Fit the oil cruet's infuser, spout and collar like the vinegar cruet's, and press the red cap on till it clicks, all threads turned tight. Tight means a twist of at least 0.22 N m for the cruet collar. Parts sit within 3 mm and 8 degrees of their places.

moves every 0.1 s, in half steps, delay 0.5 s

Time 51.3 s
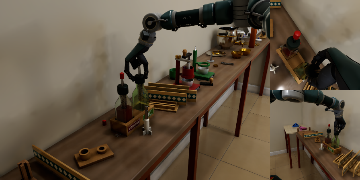C524 R502585474522597495405522523037t515520624i524571625m506573625r490542556l478541551e588519438

Rt501499500i500502500r500499506l501499504
R503498497500490500500t501501500
R502498495500456500500r500500504l500500502
R502498493500418500500t500501500
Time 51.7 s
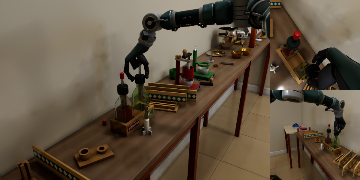C524 R502585474522597495405522523047t514515625i524577625m505578625r490541558l478541552e588519438

R501498491501394502500r500500502l500500502
R503498490501384502500
R505498492501380502500l501500502e428512502
R505498492501378502500e419508497
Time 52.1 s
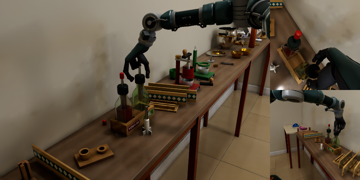C524 R502585474522597496404523518050t515514624i524579625m506579625r490540564l479539556e588519438

R506496493503380501500
R507496495503380501500
R509498496503380501500
R509500496502378499500
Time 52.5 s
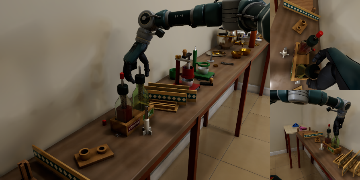C524 R503586474520597511417523449050t515514624i524579625m506579625r490540566l478539558e580521439

R510498498502380499500
R508498499502380499500
R507498502502380499500
R507500502502380499500
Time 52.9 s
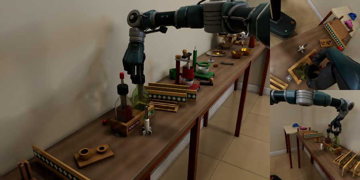C524 R503585474503597522483522404050t515514624i524579625m506579625r490540566l479539559e565522437

R505498502503380501500
R506498504503380501500
R504498505502380499500
R501498504502380499500
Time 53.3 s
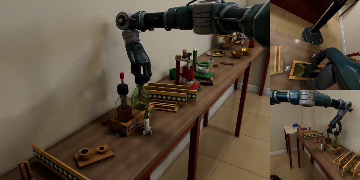C524 R503585474486597517561522424050t515514624i524579625m506579625r490540566l479539559e557523436

R499498503501380502500
R499498503501380502500
R499498503502380499500
R498498501502380499500
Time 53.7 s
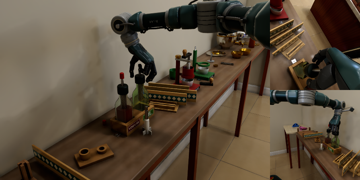C524 R504585474477597501597523496050t515514624i524579625m506579625r490540566l479539559e560522436

R497500499501380502500
R497498499501380502500
R497498497501380502500
R496498495500382500500
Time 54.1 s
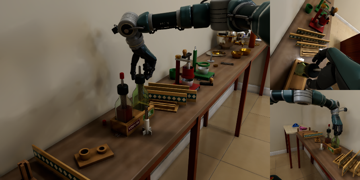C524 R503585475484597484567523570050t515514624i524579625m506579625r490540566l479539559e571521438

R496498495501386502500e529502497
R497498497501390502500
R499498496501416502500t500505500i500495500m500495500
R501496497501458502500
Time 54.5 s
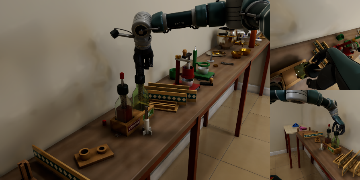C524 R503585475502597478492522597050t515514624i524579625m506579625r490540566l479539559e583520439

R500498496501488502500t500505500i500495500m500495500
R503498497t500504500i500496500m500496500
Rt500499500i500496500m500496500
Ri500496500m500501500
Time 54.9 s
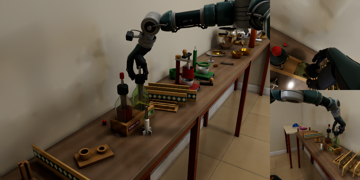C524 R502585475518597486425523563050t515514624i524579625m506579625r490540566l479539559e589520438

Rt500502499i499501500m500499500
Rt501513498i499496500m500495499r500500498l500500499
Rt501521495i499492498m500490497r500500497l500500497
R501498497t501517496m500492497r500500497
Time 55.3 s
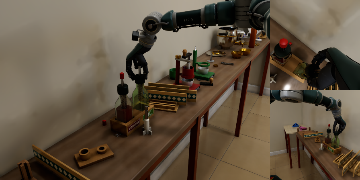C524 R503585475518598488419522554039t515519625i524573625m506573625r490540566l479539559e590520438

R502498499500522500500t501519496i499490498m499490497r500500497l501500497
R504498499499562498500r500500497
R506498500499594498500r500500497l501501498
R506500500499610498500r500500497l500500498
R508500499500618500500
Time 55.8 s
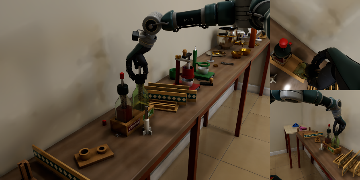C524 R503585475518598488419522554036t516521624i524571625m506572625r490540565l479539558e590520438

R507498497500620500500m500490497r500501497l500500498e450504504
R507498497498622501500t502522494i498489497m500489496l500501498e441502503
R507500495497622499500t502523494m500488496
R506500493497620499500t502522494r500501499l500501499
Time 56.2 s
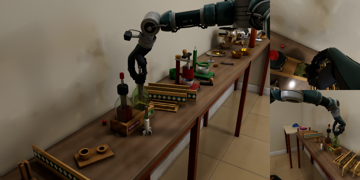C524 R503585475513597482444522580036t515521624i524571625m506572625r490540561l479540555e589520438

R505498492497620499500t503525493i499488497m500488496l500501499
R505498492498620501500t503527492m500487496r500501499
R505498490500620500500t502522495i499490498m500489497r499501499l500501499
R503498490499620498500t502518496i498492499m499491498r499501499e441492491
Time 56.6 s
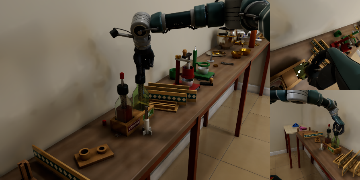C524 R503585475495598478521522595035t515521624i524571625m506572625r490540558l479540552e580520439

R500498489497620499500i498492498r500502499e446482489
R499498492498620501500t502521495i498490498m499490497
R499500492498620501500t502518496i499491498m500490497
R499500492500620500500
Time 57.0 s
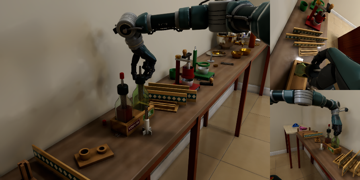C524 R503586475480597489585523547035t515521624i524570625m507572625r490541557l478541551e568523438

R499500492500620500500t502519496
R498500494500620500500t502521495i499490498m500490497
R499500496500620500500t501520495i499491498
R497500497500620500500t502523494i498490497m500489496
